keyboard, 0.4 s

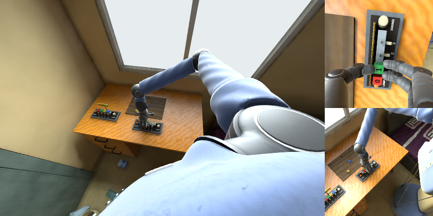R -150 845 477, 0 100 0, -14 0 -99, 17, tips 0 -21 157, 15 19 159, -15 19 159. Base. Head -30 53. Camera 1667, 0 80 60, 100 0 0

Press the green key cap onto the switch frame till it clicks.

> f5 x15
